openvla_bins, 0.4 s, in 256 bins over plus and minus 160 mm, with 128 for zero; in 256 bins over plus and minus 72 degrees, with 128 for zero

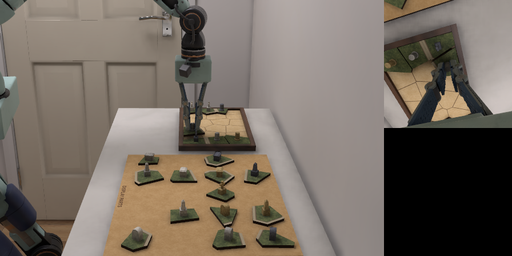R 2 -16 1433, -1 93 36, -100 0 -1, 12. Base. Camera 553, 1 -93 -36

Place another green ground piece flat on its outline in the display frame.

128 133 130 128 128 128 15 128 128 128
